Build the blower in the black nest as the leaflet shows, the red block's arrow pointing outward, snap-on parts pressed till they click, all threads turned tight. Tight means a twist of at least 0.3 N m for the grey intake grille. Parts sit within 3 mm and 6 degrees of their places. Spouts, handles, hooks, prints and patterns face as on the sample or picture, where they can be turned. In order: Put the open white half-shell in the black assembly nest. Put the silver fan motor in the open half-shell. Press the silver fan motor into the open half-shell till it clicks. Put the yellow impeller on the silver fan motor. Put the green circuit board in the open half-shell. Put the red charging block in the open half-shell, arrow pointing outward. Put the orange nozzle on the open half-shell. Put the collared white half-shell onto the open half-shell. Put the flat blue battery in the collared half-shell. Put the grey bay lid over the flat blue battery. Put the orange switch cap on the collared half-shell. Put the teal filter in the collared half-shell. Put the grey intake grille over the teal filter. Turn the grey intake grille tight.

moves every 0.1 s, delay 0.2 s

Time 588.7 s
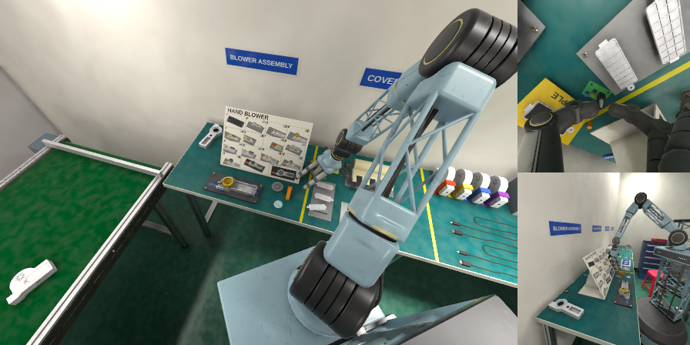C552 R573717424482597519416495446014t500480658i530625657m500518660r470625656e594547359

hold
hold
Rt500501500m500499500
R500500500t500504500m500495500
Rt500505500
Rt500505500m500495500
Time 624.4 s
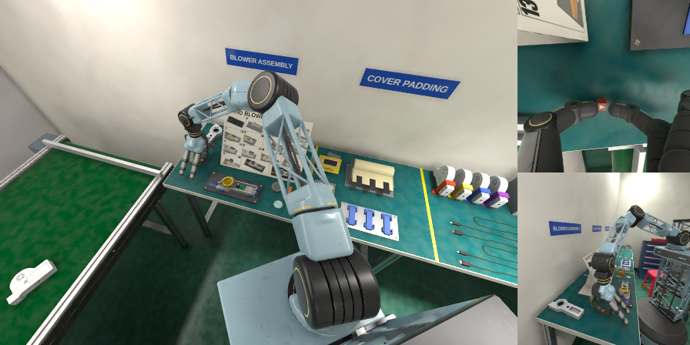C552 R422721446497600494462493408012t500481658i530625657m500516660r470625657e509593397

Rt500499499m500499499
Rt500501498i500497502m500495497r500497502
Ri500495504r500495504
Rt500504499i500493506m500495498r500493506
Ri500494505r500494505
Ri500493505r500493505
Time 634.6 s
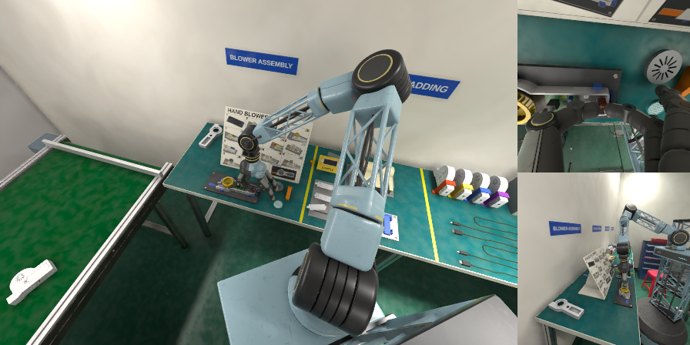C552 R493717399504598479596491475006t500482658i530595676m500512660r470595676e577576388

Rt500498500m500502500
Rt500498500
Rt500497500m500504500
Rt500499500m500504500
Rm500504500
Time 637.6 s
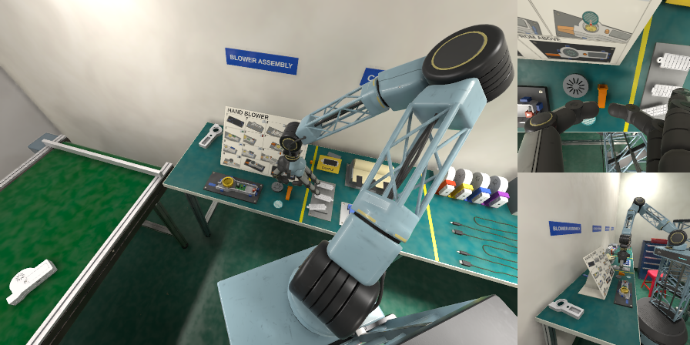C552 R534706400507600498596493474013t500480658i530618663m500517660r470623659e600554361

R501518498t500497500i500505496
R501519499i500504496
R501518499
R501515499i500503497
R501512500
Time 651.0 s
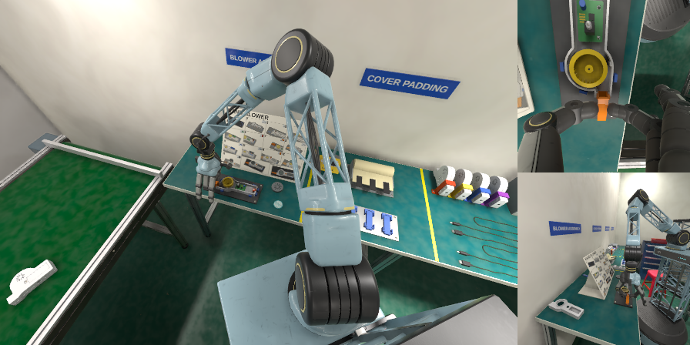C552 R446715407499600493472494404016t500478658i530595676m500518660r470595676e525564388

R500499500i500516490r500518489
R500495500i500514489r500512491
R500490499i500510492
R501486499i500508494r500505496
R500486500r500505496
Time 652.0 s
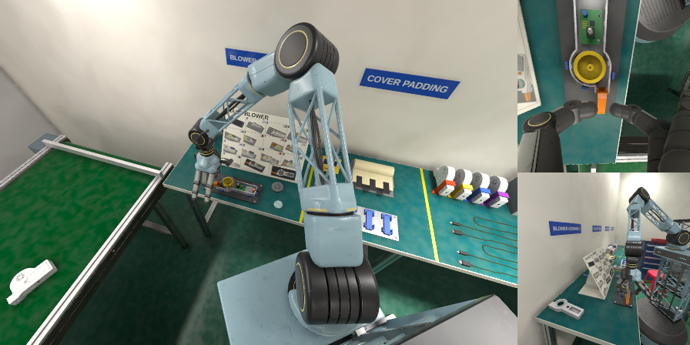C552 R446710407499600494472494404018t500478658i530625657m500520660r470624658e527561386

Rt500492508m500508507
Rt500473518m500530518
Rt500446520m500548519
Rt500441510m500555510
Rt500457501
Rm500524497
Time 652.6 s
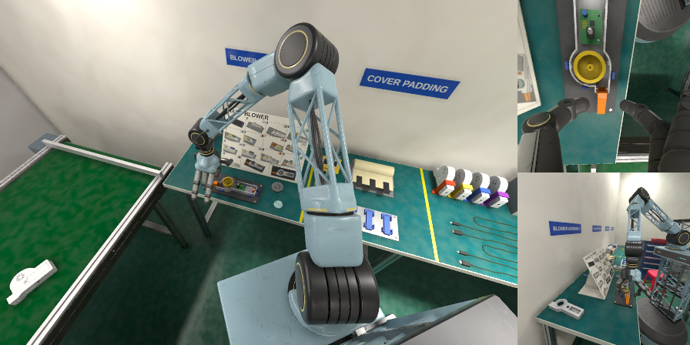C552 R446710407499600493472494404110t500433680i530625657m500566681r470624657e527561386

Rt500488497
hold
hold
R500495500500501500500t500503500m500497500
R499489500500503500500t500507500m500493500
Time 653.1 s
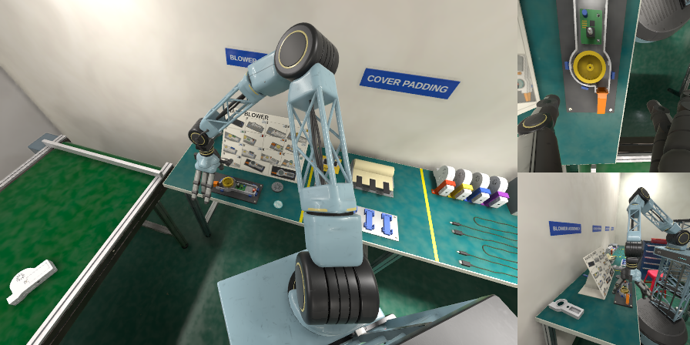C552 R446710407499600493472494404152t500408676i530625657m500590678r470624657e527561386

R496480500501508499500t500510500m500490500
R491474501502515498500t500510499m500490499
R484473504503522498500t500509499m500490499
R480477510504528498500t500508500m500490500
R478483520504531499500t500506500m500490500
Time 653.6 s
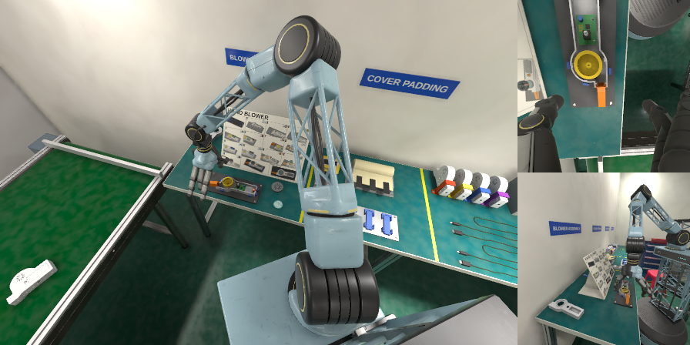C552 R443701407500600495458496410134t500420676i530625657m500577678r470624657e524553381

R478487530504532499500t500506500m500489500
R480490541505532500500t500507500m500489500
R482492547505531500500t500508499m500489500
R484495551505530500500t500508499m500489500
R486498554505529500500t500508500m500488500
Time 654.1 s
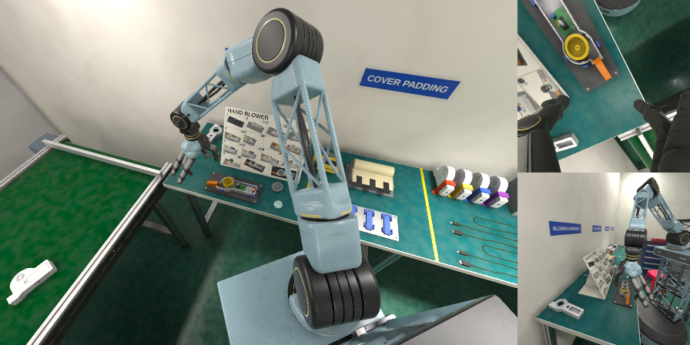C552 R431693424502600503413503450105t500431676i530625657m500559678r470624657e511553377

R487500556506527501500t500508500m500488500
R489502555506525502500t500509500m500488500
R492503555505524502500t500510500m500495500
R494505556505523502500t500510500m500496500
R496507557505521502500t500509500
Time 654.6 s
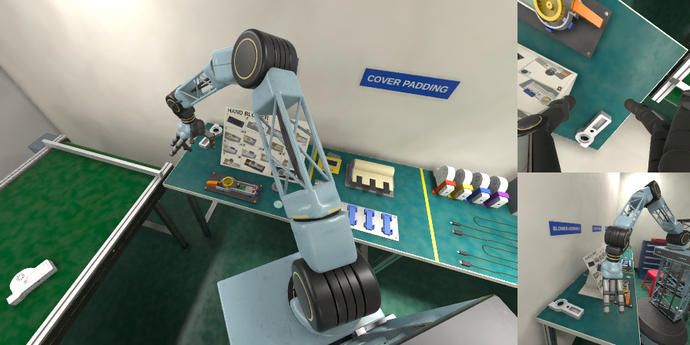C552 R425693452503600509400504497077t500443676i530625657m500543678r470624657e499565382

R498510556505520502500t500510500m500498500
R500514554505519502500t500501500m500498500
R500518550505517502500t500503500i500499501m500492499r500498502
R501521539504513502500i500500499m500499500r500500499
R502521526503509502500t500505500m500501500
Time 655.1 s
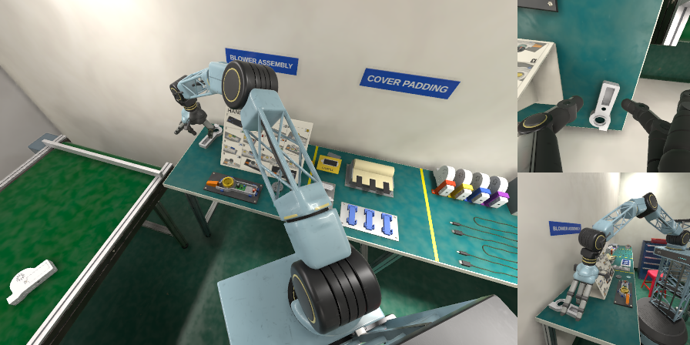C552 R423699479505599514405500533065t500451676i530625657m500540678r470624657e491586389

R502516514t500502500i500501499m500501500r500501499
R501511506502501500500t500506499i500497503m500492498r500498502
R501506502t500503500i500501500m500501500r500501500
Rt500502500
hold
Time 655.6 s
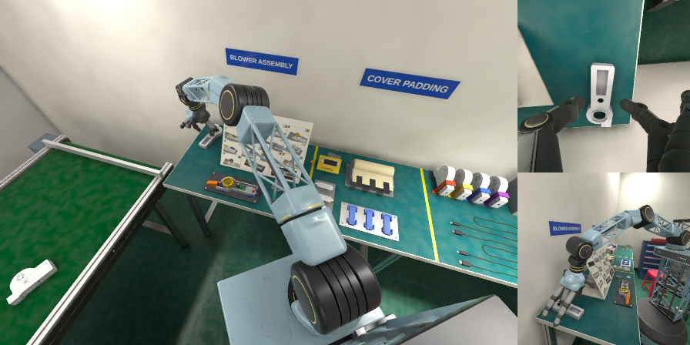C552 R423706487505599516409498541056t500456676i530623658m500536677r470623658e488597391

hold
R502505502500501500500
R503511504
R505518506500501500500
R505520507500501500500
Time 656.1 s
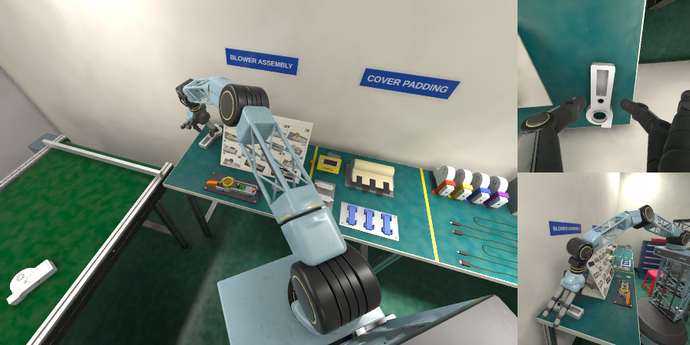C552 R424708487505598517409498541060t500457676i530625656m500540678r470625657e488599391

R505520505
R503517504
R501513503
R500510502
R500506501
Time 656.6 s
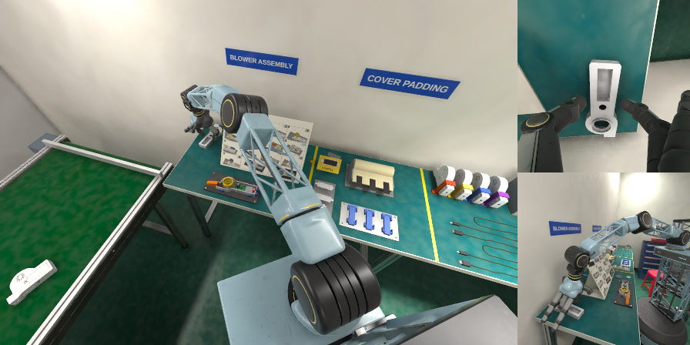C552 R426717490505599516409498542060t500457676i530625656m500540678r470625657e488607393

hold
hold
hold
hold
Rt500503500m500497500
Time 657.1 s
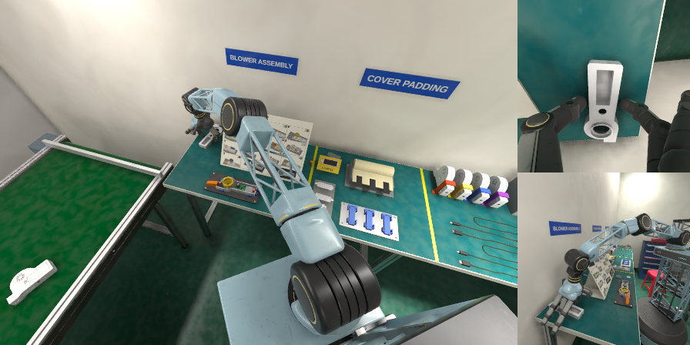C552 R426719490505599516409498542060t500457676i530625656m500540678r470625657e487608393

Rt500505500m500495500
hold
Rt500505500m500496500
Rt500505500m500495500
Rt500505500
Rt500505500m500496500
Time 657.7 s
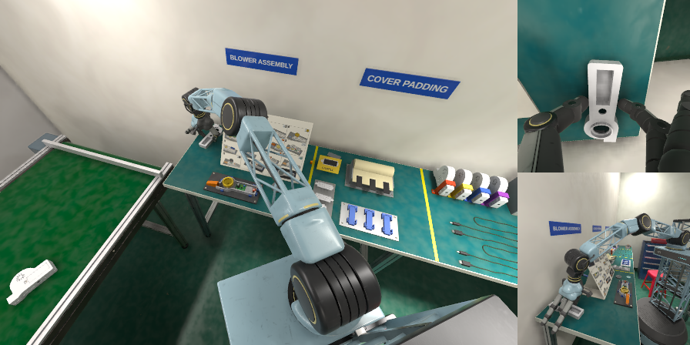C552 R426719490505599516409498542048t500463676i530625657m500534678r470625657e487608393

Rt500504499i500499501m500493499r500499501
Rt500513496i500496504m500479494r500496503
Rt500521493i500492507m500467488r500492506
Rt500523492i500491507m500464486r500492506
Rt500524492i500492507m500463485r500492506
Ri500492506r500492506
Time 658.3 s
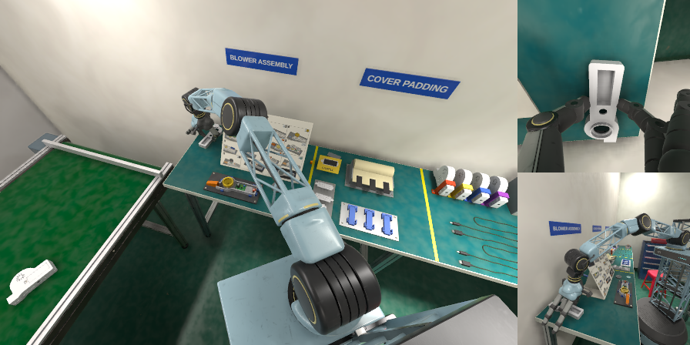C552 R426719490505599516409498542042t500466675i530617664m500532678r470617663e487608393

Ri500492505r500492505
Ri500492505r500492505
R500498500i500493504r500492505
R500496500i500492505r500492505
R500489499i500493504r500492505
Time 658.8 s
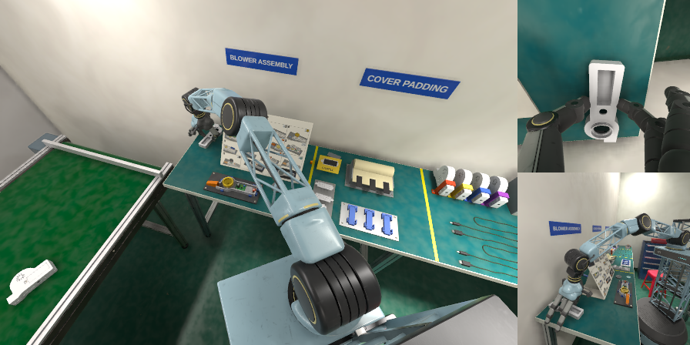C552 R426719490505599516409498542042t500466675i530605671m500532678r470605671e487608393

R501480499i500494503r500492504
R501468495500497500500
R502457487499493500500
R504453476498489500500i500497501r500498501
R507455466498486500500e530442492
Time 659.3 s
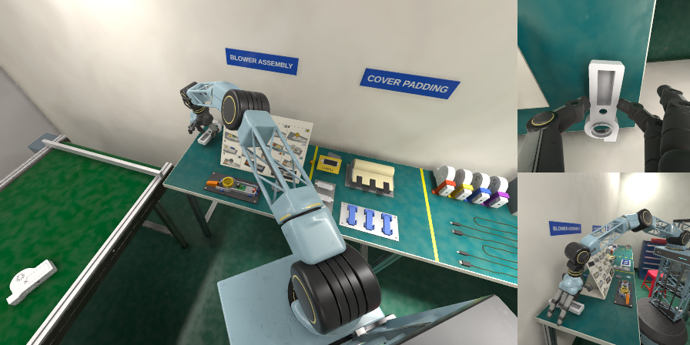C552 R426704487504599516407498536042t500466675i530598675m500532678r470596676e491597392

R509462458498484499500e533443489
R509468452498483499500e531445486
R510473448497482499500e529449483
R512477447497481500500e529453482
R516481448497481500500
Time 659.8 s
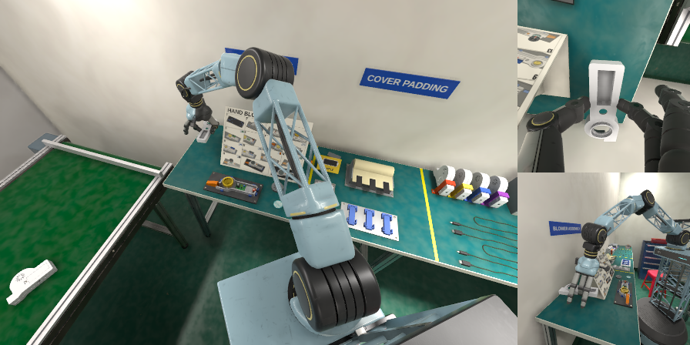C552 R430688467501599515401499511042t500466675i530595676m500532678r470595676e506567385

R518482448497481500500
R519485447497480500500
R521487447497479500500
R523489447498479500500
R524491448498478500500
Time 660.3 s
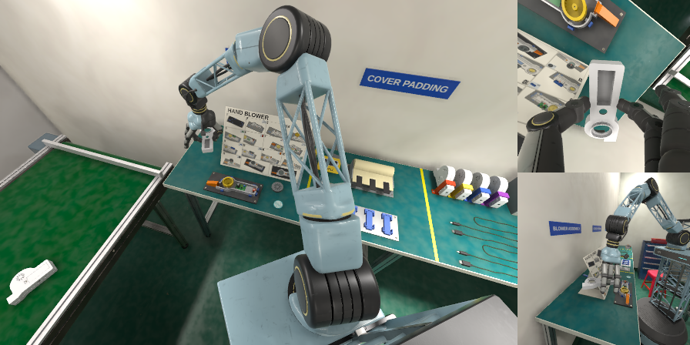C552 R440679440496599512403499476042t500466675i530595676m500532678r470595676e521547375

R526493448498477500500
R528496449498476500500
R530499450499475501500
R531503451499474501500
R535508455500473501500
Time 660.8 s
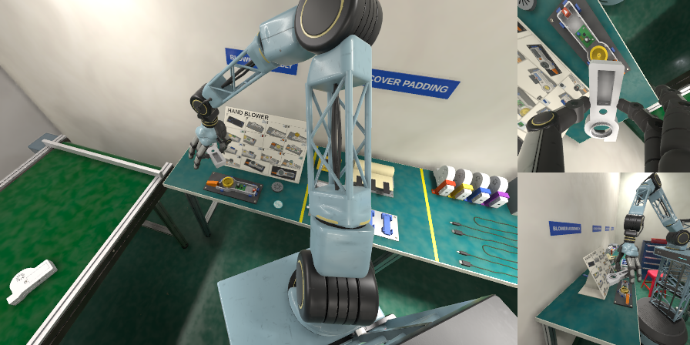C552 R453676414491599508421498439042t500466675i530595676m500532678r470595676e537533364

R538515461500471502500
R539526469500471502500e543509505
R536537480500473502500e538520516
R527542489500479502500e524524521
R516540494500486501500
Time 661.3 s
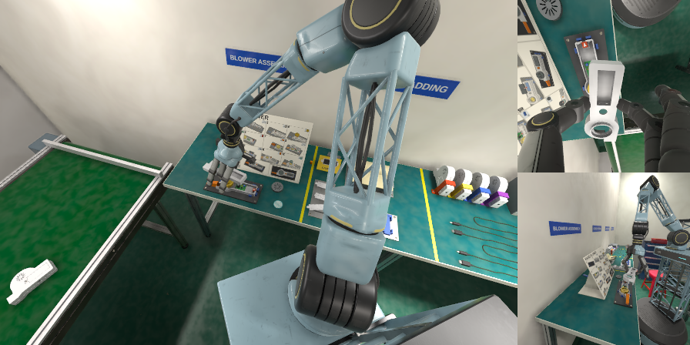C552 R471686397485599504459497409042t500466675i530595676m500532678r470595676e555534362

R507532497500493501500
R503522499500497500500
R501512500
R501504500
R500501500500500500500
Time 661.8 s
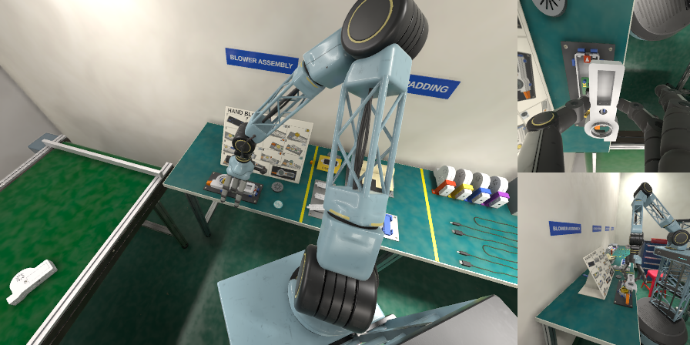C552 R476700395483599502472497404042t500466675i530595676m500532678r470595676e556541370

hold
hold
R501501503502500500500
R502502507504500499500
R502504512506500498500
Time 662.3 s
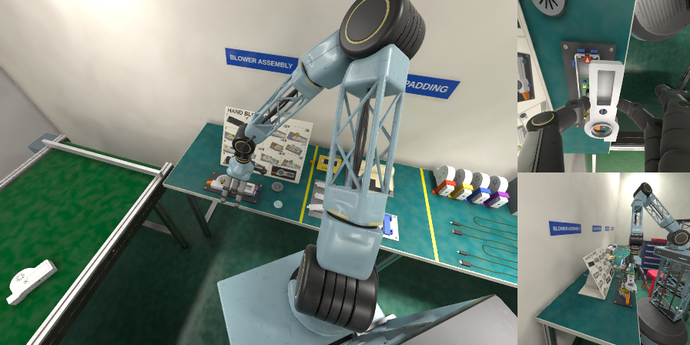C552 R476701395483598502472497404042t500466675i530595676m500532678r470595676e556541370

R502506515508500497500
R502505514507499497500
R502503509505499497500
R502501505
hold
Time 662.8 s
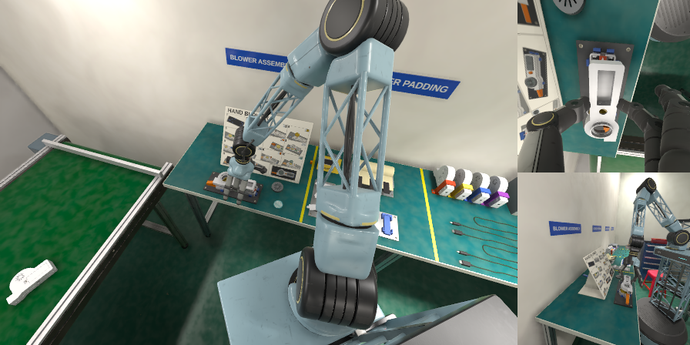C552 R478703402487598512473508404042t500466675i530595676m500532678r470595676e545538368

hold
hold
hold
R500502500
R500504500
R500506500
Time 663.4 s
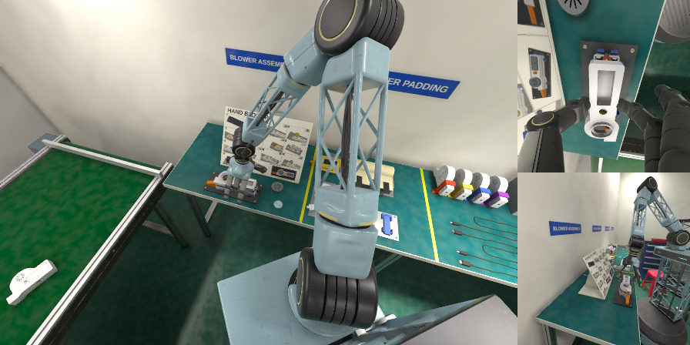C552 R478704402487598513473509404042t500466675i530595676m500532678r470595676e543538368

R500506500
R501504501500500501500
R503503503
R504503504499500501500
R504504503499500501500
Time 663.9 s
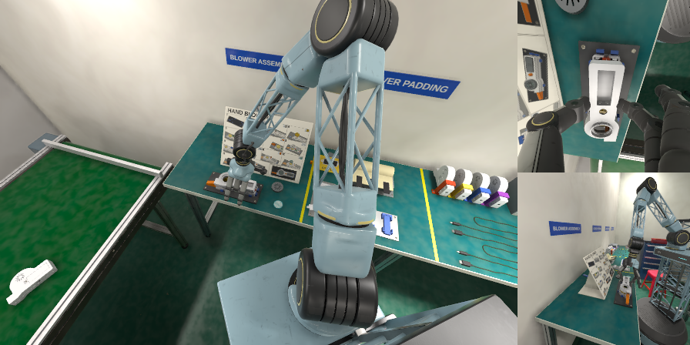C552 R478706403487598513473509404042t500466675i530595676m500532678r470595676e543539369

R502504502498500502500
R501504500496500502500
R500504501495500502500
R500504501495500503500
R500504500496500503500
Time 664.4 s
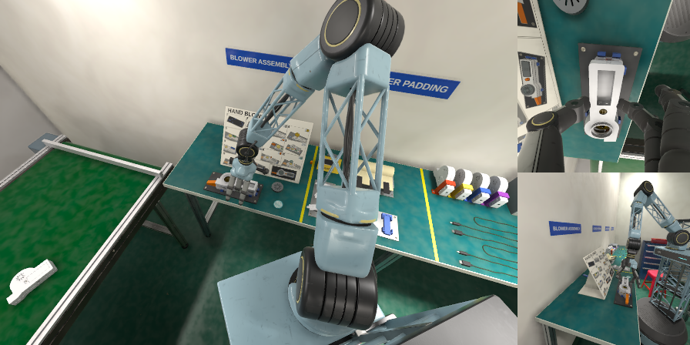C552 R479709403484598508473503404042t500466675i530595676m500532678r470595676e550544373

R500504500497500503500
R501505500497500502500
R501505500497500502500
hold
hold
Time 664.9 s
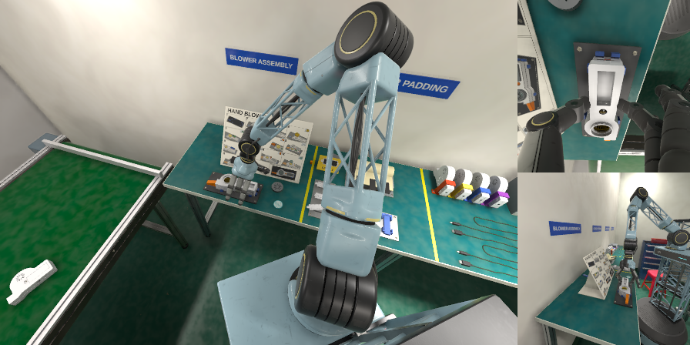C552 R479711403480598502473496404042t500466675i530595676m500531677r470595676e559551377

hold
hold
R500505500
R500509500
R500512500
